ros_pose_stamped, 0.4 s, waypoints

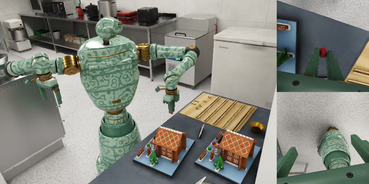R 360 -361 322, 0 0 -100, -76 -65 0, 110. L 425 284 118, 0 0 -100, -57 82 0, 16. Base. Camera 1494 -182 871, -86 22 -47, 29 95 -9
right_pose: {position: {x: 0.3604, y: -0.3606, z: 0.3221}, orientation: {x: 0.908, y: -0.418, z: 0.001, w: 0.001}}
right_gripper: {position: 0.1100}
left_pose: {position: {x: 0.4255, y: 0.2838, z: 0.1178}, orientation: {x: -0.301, y: 0.954, z: 0.001, w: 0.001}}
left_gripper: {position: 0.0156}
base: {forward: 0.0000, left: 0.0000, turn_left: 0.000}

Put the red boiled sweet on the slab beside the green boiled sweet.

right_pose: {position: {x: 0.3605, y: -0.3606, z: 0.3220}, orientation: {x: 0.908, y: -0.418, z: 0.001, w: 0.001}}
left_pose: {position: {x: 0.5142, y: 0.1483, z: 0.0919}, orientation: {x: -0.328, y: 0.945, z: 0.001, w: 0.000}}
left_gripper: {position: 0.0130}
base: {forward: -0.0001, left: 0.0000, turn_left: 0.000}
